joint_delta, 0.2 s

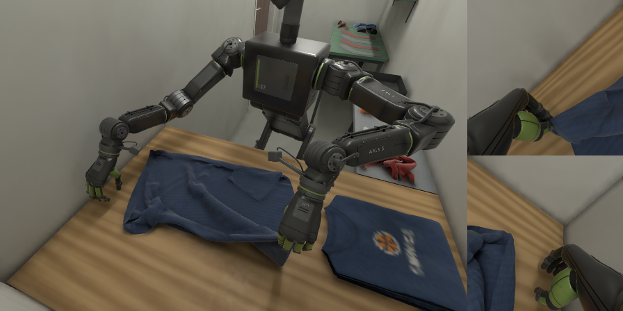R joints 58 18 -19 49 27 -67 -1, 702 -282 52, 0 0 -100, 100 6 0, 35, tips 15 22 124, 21 72 125, 4 72 125, -12 72 121, -28 75 109. L joints 96 54 -95 93 65 -63 50, 591 285 158, 0 0 -100, -100 -7 0, 0, tips 16 -40 125, 22 -53 127, 6 -49 126, -12 -47 121, -28 -49 109. Torso joints 364. Base. Camera 877 311 675, -62 -39 -69, -54 84 2

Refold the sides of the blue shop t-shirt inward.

R506504501529494468522501t500500500i500500500m500501500r500500500l500500500 Lt505463480i497524489m499512493r500500500l500499500 B500500500
